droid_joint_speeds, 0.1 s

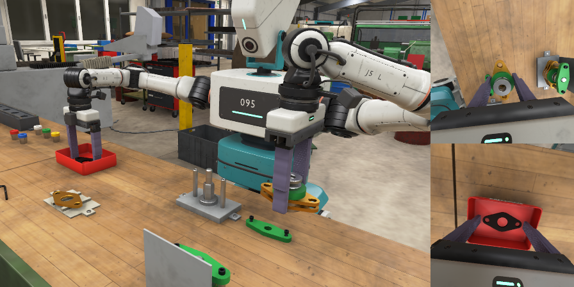R joints 124 82 -116 105 -84 96 -157, 388 -450 17, 0 0 -100, 1 100 0, 122. L joints 114 54 -87 102 109 -108 -38, 421 271 138, 0 0 -100, 100 0 0, 58. Torso joints 252. Base. Camera 934 496 418, -75 -58 -32, -62 79 2

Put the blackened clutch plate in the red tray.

[0.12, -0.07, 0.16, -0.08, 0.12, 0.25, 0.01, 0.05, 0.00, 0.00, 0.00, 0.00, 0.00, 0.00, 0.00, 0.63, 0.000, 0.000, 0.000, 0.00]
